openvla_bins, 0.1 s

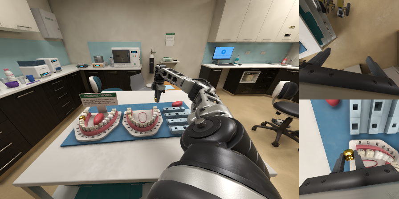R 52 0 706, -7 88 47, 30 47 -83, 28. L -444 119 -125, 0 88 47, -53 40 -75, 110. Base. Head -58 28. Camera 1287, 0 -88 -47

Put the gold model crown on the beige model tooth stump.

114 133 119 127 98 110 1 128 128 128 128 128 128 255 128 128 128 128 128
